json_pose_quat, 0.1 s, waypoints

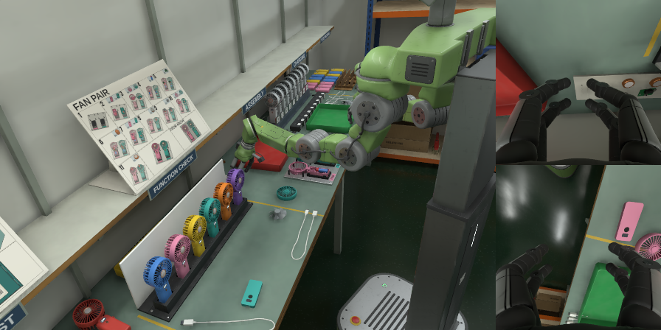R 487 -431 118, 0 0 -100, 81 58 0, 90, tips 19 -53 147, 18 54 146, -18 53 146, -18 -53 147. L 712 196 63, 38 6 -92, -18 98 0, 23, tips 18 20 146, 18 -19 147, -18 -19 147, -18 20 147. Base. Camera -360 1070 913, 65 -56 -51, -69 -71 -10
{"right": {"position": [0.487, -0.431, 0.118], "rotation": [0.002, -0.456, -0.890, 0.001], "gripper": 0.090, "thumb": [0.019, -0.053, 0.147], "index": [0.018, 0.054, 0.146], "middle": [-0.018, 0.053, 0.146], "ring": [-0.018, -0.053, 0.147]}, "left": {"position": [0.712, 0.196, 0.063], "rotation": [0.194, -0.089, 0.977, 0.015], "gripper": 0.023, "thumb": [0.018, 0.020, 0.146], "index": [0.018, -0.019, 0.147], "middle": [-0.018, -0.019, 0.147], "ring": [-0.018, 0.020, 0.147]}, "base": [0.000, 0.000, 0.000]}

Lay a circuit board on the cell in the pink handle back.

{"right": {"position": [0.488, -0.432, 0.118], "thumb": [0.018, -0.054, 0.147], "middle": [-0.018, 0.053, 0.147], "ring": [-0.018, -0.053, 0.146]}, "left": {"position": [0.753, 0.262, 0.060], "rotation": [0.269, -0.135, 0.953, 0.036], "thumb": [0.018, 0.019, 0.147]}, "base": [0.001, -0.001, 0.000]}
